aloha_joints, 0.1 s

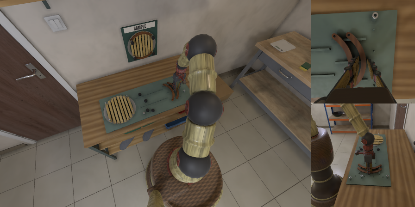R joints 28 37 28 79 1 35 -26, 595 -295 36, 1 0 -100, -3 -100 0, 29. Torso joints 243. Camera 40 160 939, 46 -21 -86, -41 -91 0
[0.485, 0.650, 0.485, 1.383, 0.010, 0.612, -0.460, 0.22, 0.243]

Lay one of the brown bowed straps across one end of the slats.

[0.485, 0.651, 0.485, 1.383, 0.008, 0.612, -0.458, 0.08, 0.243]
